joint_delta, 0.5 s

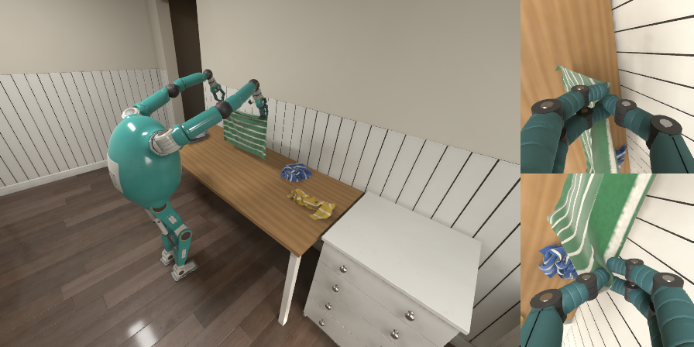R joints 115 43 -85 34 97 -78 -12, 708 -259 1226, 50 -1 -87, 77 46 44, 0, tips 0 -6 144, 12 7 146, -12 7 146. L joints 118 37 -100 24 -67 75 -2, 718 239 1228, 51 -2 -86, 84 -21 50, 0, tips 0 4 143, 12 -8 146, -12 -3 143. Torso joints 488. Base. Camera -407 -1263 1666, 63 58 -52, 70 -72 5

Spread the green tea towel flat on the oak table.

R478552501614489523558500t500509496i500493498m500492497 L501570486662482452582501t500493496i500508496m500502499 B500500500
